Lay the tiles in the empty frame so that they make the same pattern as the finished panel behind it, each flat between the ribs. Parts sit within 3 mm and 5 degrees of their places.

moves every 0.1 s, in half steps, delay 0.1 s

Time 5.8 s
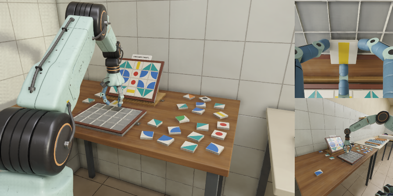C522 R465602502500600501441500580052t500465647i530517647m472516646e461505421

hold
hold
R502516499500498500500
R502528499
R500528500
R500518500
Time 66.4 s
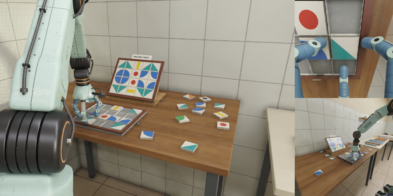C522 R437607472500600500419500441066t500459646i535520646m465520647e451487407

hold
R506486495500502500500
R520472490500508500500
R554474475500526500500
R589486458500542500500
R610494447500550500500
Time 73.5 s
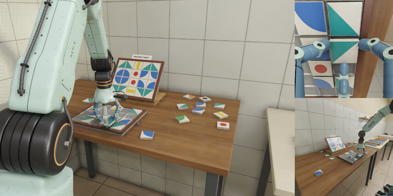C522 R461606461500600500419500441050t500466647i530518647m474515646e462481400

hold
Rt500505499i495496499m504498499
Rt500502500i498498500m501499500
Rt500499500i501501500m499501500
Rt500497500i503501500m497502500
Rt500495500i504502500m496502500
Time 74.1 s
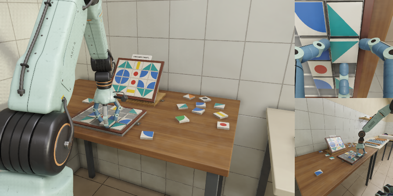C522 R461606461500600500419500441053t500465647i531519647m473516647e462481400

Rt500493499i505503499m492504500
Rt500495499i503502499
Rt500498500
hold
hold
R504486499500504500500i500499500
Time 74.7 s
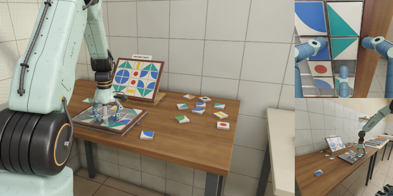C522 R461606461500600500419500441067t500458647i536521646m465520647e462481400

R514474495500512500500
R541476482500536500500
R569486468498562501500
R584494462498574501500
R588498461500576500500
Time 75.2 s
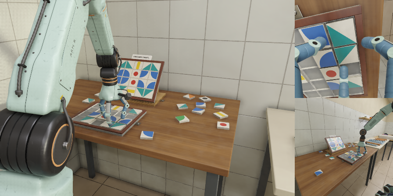C522 R470602457500600500406500465066t500459647i536520646m465520647e465478395

R588500461500578500500
R588502461499578498500
R584508462499574498500
R578514464499570498500
R556518475500550500500
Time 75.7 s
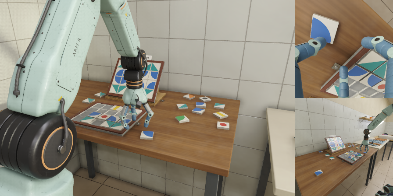C522 R494602447500600500407499537066t500459647i536520646m465520647e474477389

R532520486500530500500
R514512495
R503504498499502498500
hold
hold
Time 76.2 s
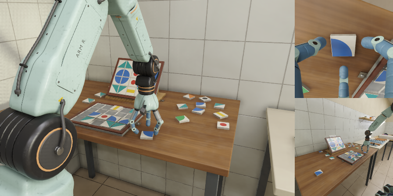C522 R502606443500600500420500560066t500459647i536520646m465520646e478478390

R501518502503498500500
R501536502
R501532502
R500520500
R500510500
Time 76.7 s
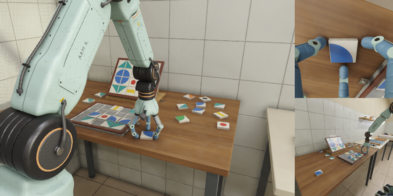C522 R502611443499600501420499560066t500459647i536520646m465520646e480481392

hold
Ri500500501
hold
Rt500506500i495498501m505497500
Rt500512500i490494501m510494500
Rt500512500m510494500
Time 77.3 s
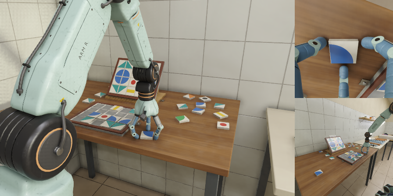C522 R502611443500600501420500559065t500459647i536521646m466520646e480481393

Rt500511500i490494500m504498500
Rt500501500i492495500
Rt500504498i495497498m505497498
Rt500505498i493495498m508495498
Rt500506498i493496498m507496498
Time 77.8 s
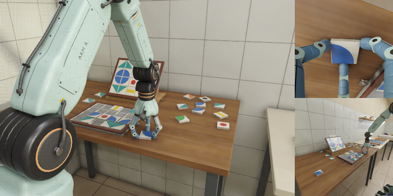C522 R502611443499600500420499560052t500468647i533519647m473516646e480481393

hold
Rm505497499
hold
R501506502
R501490502
R500470500502504499500
R491442492502520499500m505496498
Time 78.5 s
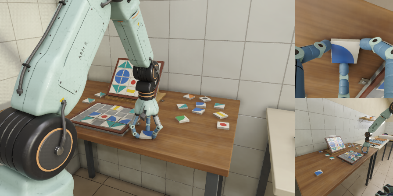C522 R502610443500600501420499560051t500468646i532519646m474515647e479480392

R481428482500540500500
R472450476498560501500
R468482474498570501500i494495499
R476498481498556501500
R485500486498536501500
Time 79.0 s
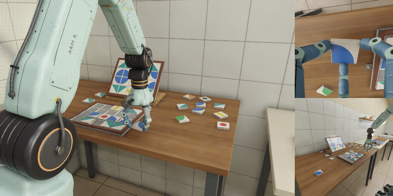C522 R496598437500600501456499590051t500468646i532519647m474515647e473473382

R492500493498516501500
hold
hold
R500502500500500500500 B501500501
B507502506
B519505516
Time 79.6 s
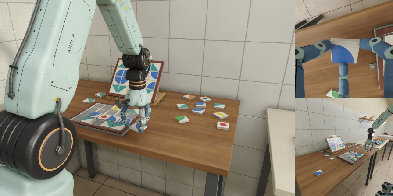C522 R495598436500600500466500594051t500468646i532519647m474515646e473472381

B533508527
R505502506 B546511537
B554513543
B557515547
B557515548
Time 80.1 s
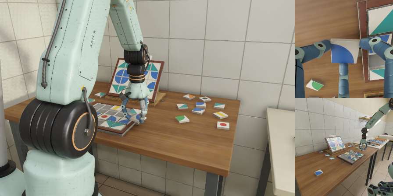C522 R494598458500600500456500590051t500468646i532519647m474515646e477472401

B555515547
B550513542
B541510534
B529507524
B515504512
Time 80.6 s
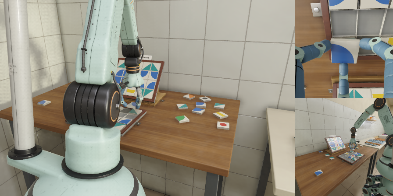C522 R487599490500600500442500581051t500468646i532519647m474515646e480472430

hold
hold
hold
hold
hold
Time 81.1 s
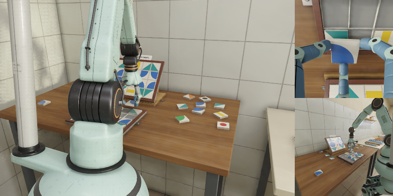C522 R485598493500600500440500580051t500468646i532519647m474515646e480472434

hold
hold
R500512497
R499522488
R493518458
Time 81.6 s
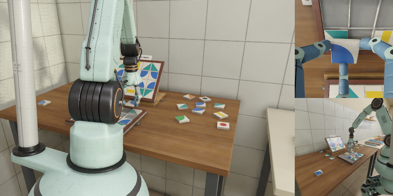C522 R486599494500600500440500580051t500468646i532519647m474515646e480472435

R487506430
R489500436
R493500460500502500500
R496502481
hold
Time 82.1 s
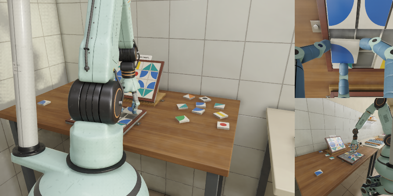C522 R483602481500600501441500580051t500468646i532519647m474515646e479469428

hold
hold
R503506500500494500500
R506512498500490500500
R504516499
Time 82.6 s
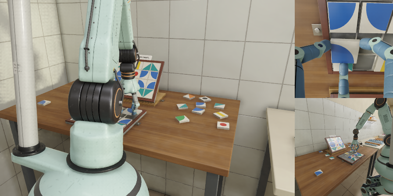C522 R483603480500600500439500579051t500468646i532519647m474515646e479469429

R503518500500498500500t500505499i495495498
R500514500
R500508500
hold
hold
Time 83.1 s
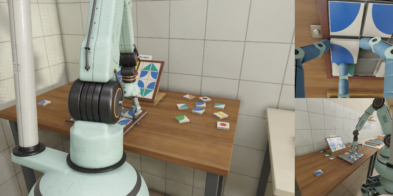C522 R484606480500600500437500578051t500468647i533518646m474515646e480470432

hold
Rt500503499i497498499m503498499
Rt500501500i499500500m501500500
Rt500498500i502501500m498501500
Rt500496500i504502500m496502500
Rt500491500i507504500m491505500
Rt500493500i504503500
Ri499500500
hold
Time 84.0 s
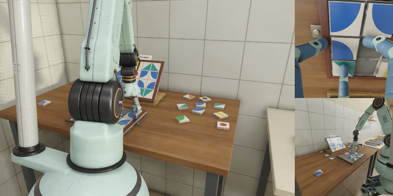C522 R484606480500600500437500578066t500460647i539522646m466519647e480470432

hold
hold
R507486502
R522474506
R558476517
